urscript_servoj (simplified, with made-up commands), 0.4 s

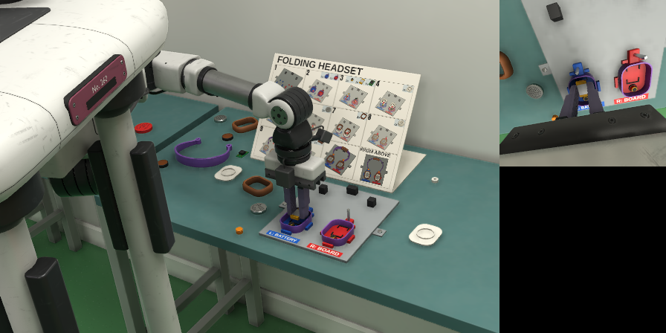R joints -14 94 94 127 89 85 86, 488 -292 772, -1 1 -100, -33 -94 -1, 17. Torso joints 525. Base. Camera -642 -601 1546, 82 29 -49, 27 -96 -10
servoj([-0.2362, 1.6394, 1.6355, 2.2138, 1.5450, 1.4826, 1.5090])
rq_move(214)
set_torso([0.525])
set_base([0.000, 0.000, 0.0000])

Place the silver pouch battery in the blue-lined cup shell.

servoj([-0.2342, 1.6283, 1.6590, 2.2121, 1.5682, 1.4700, 1.5080])
rq_move(223)
